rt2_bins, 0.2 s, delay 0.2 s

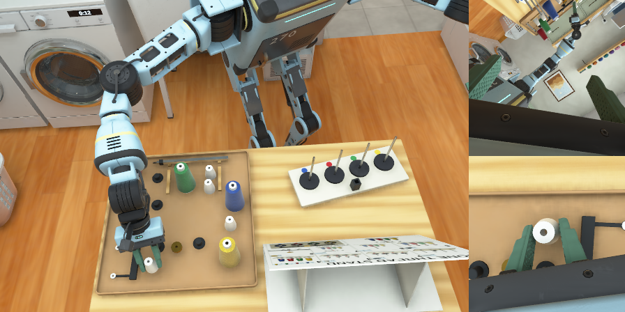R 550 -689 53, 48 -11 -87, -21 -98 1, 31. L 616 184 317, -27 -89 -38, 50 -46 73, 110. Base. Camera 954 -587 1008, -52 20 -83, 44 89 -6

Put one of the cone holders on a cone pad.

0 131 164 136 128 128 128 255 128 128 128 128 128 128 0 128 128 128
